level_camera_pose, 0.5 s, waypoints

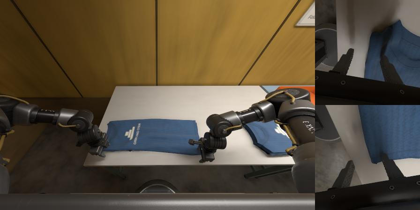R 257 669 199, 0 100 0, 6 0 100, 61. L -319 665 227, 0 100 0, 6 0 100, 60. Base. Head 0 48. Camera 1506, 0 74 67, 100 0 0
R564667300500600500506500600061 L420666307500600500506500600060 B500500500 E500500

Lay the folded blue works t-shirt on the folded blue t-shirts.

R564651305500600500506500600061 L420649311500600500506500600064
